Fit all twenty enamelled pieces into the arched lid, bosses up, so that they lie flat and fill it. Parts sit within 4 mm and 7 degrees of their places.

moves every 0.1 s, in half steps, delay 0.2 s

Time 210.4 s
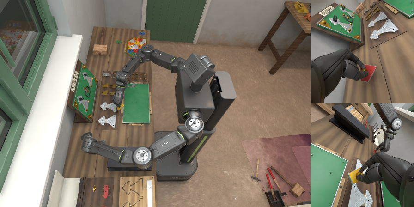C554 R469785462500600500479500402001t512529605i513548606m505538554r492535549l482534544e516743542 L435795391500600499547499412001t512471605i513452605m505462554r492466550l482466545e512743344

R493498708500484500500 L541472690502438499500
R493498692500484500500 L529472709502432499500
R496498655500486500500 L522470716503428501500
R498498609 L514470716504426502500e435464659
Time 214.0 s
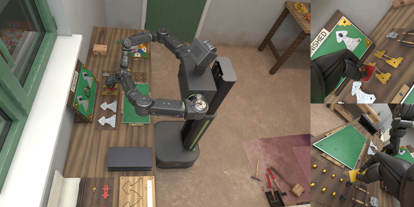C554 R475785537500600500494500400001t514529605i513548606m505538554r491536548l482534544e541741595 L451785493500600500597500477001t512471605i513452605m505462554r491465549l482465544e510731423

B482438508
B482436508
B481434508
B480433508
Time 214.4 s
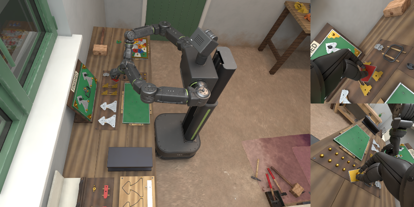C554 R479785562500600500496500400001t514529605i513548606m505538554r491536548l482534544e543741619 L457785518500600500598500480001t512471605i513452605m505462554r491465549l482465544e517731447

B479431508
B479431508
B479430508
B479429509
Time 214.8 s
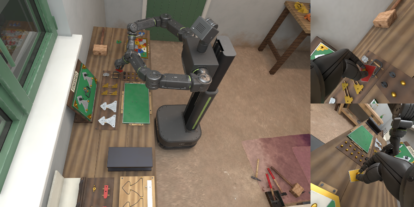C554 R483785585500600500498500400001t514529605i513548606m505538554r491536548l482534544e546741646 L462785540500600500598500482001t512471605i513452605m505462554r491465549l482465544e524731474

B480429509
B480430509
B479430508
Rt499508497i502490496 B479431508
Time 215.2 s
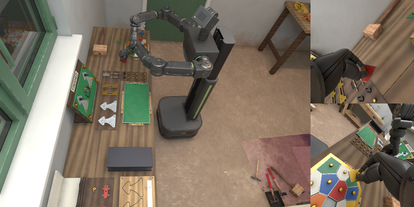C554 R487785615500600500501500400001t514529605i513548606m505538554r491536548l482534544e548741675 L467785570500600500599500484001t512471605i513452605m505462554r491465549l482465544e530731502

B480433508
B481435508
B481436508
B482438507
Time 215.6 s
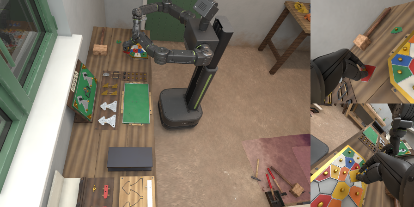C554 R490785638500600500503500400002t513528605i514547606m505538554r491536548l482534544e550741702 L471785593500600500599500486001t512471605i513452605m505462554r491465549l482465544e536731529

Ri501492497 B483441507
B484445507
B484448507
B485451506
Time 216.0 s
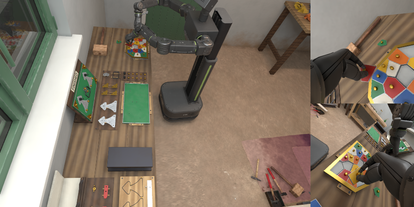C554 R492785661500600500505500400002t511528605i514547605m505538554r491536548l482534544e550741726 L473785616500600500599500489001t512471605i513452605m505462554r491465549l482465544e540731552

B487455505
B488459505
Rt502510498 B489463504
B490467504
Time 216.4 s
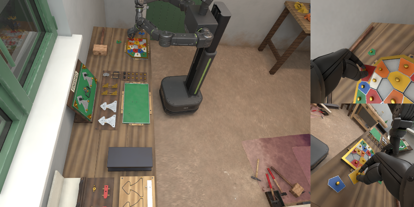C554 R493785681500600500507500400002t511528605i514547605m505538554r491536548l482534544e551741744 L476785635500600500600500490001t512471605i513452605m505462554r491465549l482465544e543731571

B491471503
B493476503
B494481503
Rt503509497 B496486502
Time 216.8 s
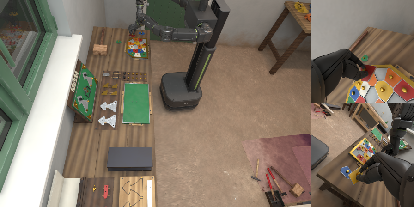C554 R494785693500600500508500400001t511529605i514548605m505538554r491536548l482534544e551741757 L477785647500600500600500491001t512471605i513452605m505462554r491465549l482465544e545731583

B497491501
hold
hold
hold
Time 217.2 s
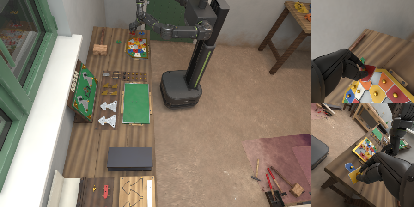C554 R494785697500600500508500400001t512529605i514548605m505538554r491536548l482534544e551741761 L477785650500600500600500492001t512471605i513452605m505462554r491465549l482465544e545731587

L502506496500496500500
L500518496500492500500
L498544489500482500500
L494564483500474500500
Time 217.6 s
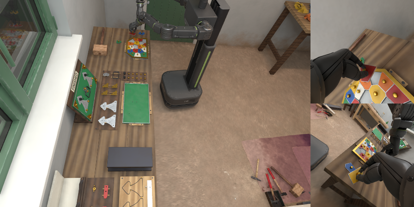C554 R494785696500600500509500400001t512529605i514548605m505538554r491536548l482534544e551741761 L477786650500600500600500493001t512471605i513452605m505462554r491465549l482465544e545732587

L494574483498474501500
L496570486498478501500
L499554491
L501538495
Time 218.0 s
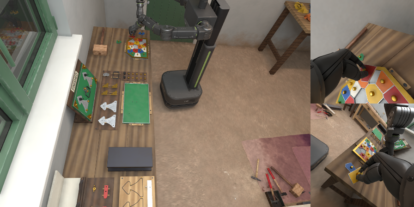C554 R494785696500600500508500400001t512529605i514548605m505538554r491536548l482534544e551741761 L476795648500600500600500505001t512471605i513452605m505462554r491465549l482465544e545738590

L502520496501498502500
hold
hold
hold
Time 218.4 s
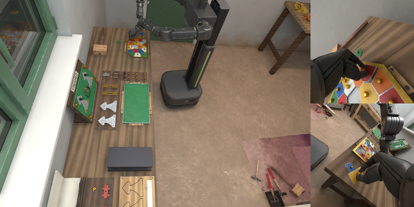C554 R494785697500600500508500400001t513529605i514548605m505538554r491536548l482534544e551741761 L476802647500600500600500509001t512471605i513452605m505462554r491465549l482465544e545741590

hold
L503500498501500502500
L506502499
L506504499
L503504498501500502500
L503506498
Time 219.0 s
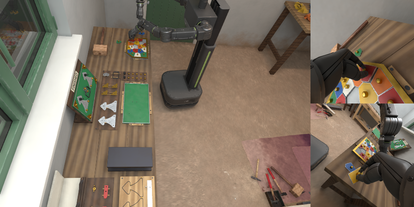C554 R494785697500600500508500400001t513529605i514548605m505538554r491536548l482534544e551741761 L476802647499600500600501509001t512471605i513452605m505462554r491465549l482465544e546741590

L503508498
L503508498
Le499498505
L502502499
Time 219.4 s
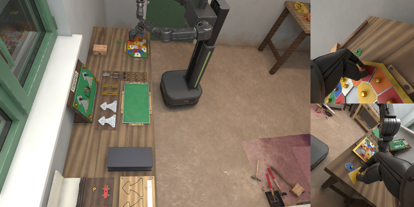C554 R494785697500600500508500400001t513529605i514548605m505538554r491536548l482534544e551741761 L476804647499600501600501509001t512471605i513452605m505462554r491465549l482465544e546742590

hold
hold
hold
Rt503510497i501492498
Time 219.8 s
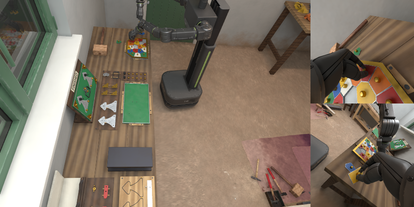C554 R494785697500600500508500400001t513529605i514548605m505538554r491536548l482534544e551741761 L476804647499600501600501509001t512471605i513452605m505462554r491465549l482465544e546741590

hold
hold
L503498501
hold
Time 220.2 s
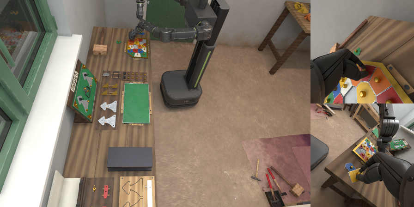C554 R494785697500600500508500400001t515530605i513549606m505538554r491536548l482534544e551741761 L476804647499600501600501509001t512471605i513452605m505462554r491465549l482465544e546741590

Rt499509498
hold
hold
L503498498503500501500t501495499i500504499
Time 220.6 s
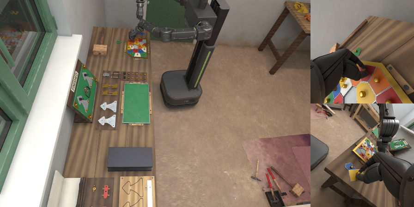C554 R494785696500600500508500400001t514530605i513549606m505538554r491536548l482534544e551741761 L476804647499600501600501509001t512471605i513452605m505462554r491465549l482465544e546741590

L503500498t501500500i500501500
L503500498503502501500t500501500i500499500
Lt500502500i500499500
Lt500502500i500498500
